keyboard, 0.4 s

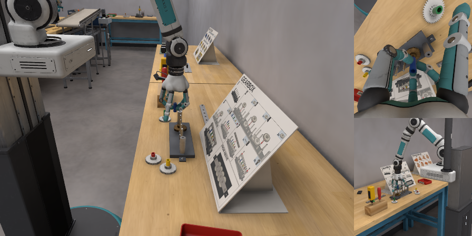R 6 411 907, 0 100 0, 100 0 0, 11, tips 0 -13 132, 104 -34 137, 8 11 132, -8 11 132, -103 -33 138. Base. Camera 1372, 2 44 90, 100 -3 0

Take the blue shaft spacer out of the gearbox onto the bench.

> a55 f53 w42 e7 x11
